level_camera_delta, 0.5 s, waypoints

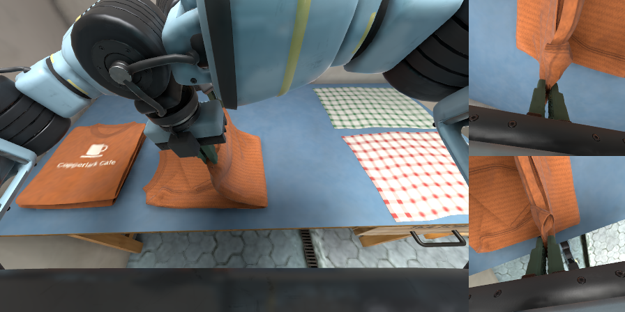R -50 255 197, 22 97 12, 98 -21 -5, 5. L -45 261 403, 22 95 24, -98 21 4, 7. Base. Head 0 52. Camera 1254, 0 78 62, 100 0 0

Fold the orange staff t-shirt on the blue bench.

R498502500500500500495 L498504500500500500499 B500500500 E499499
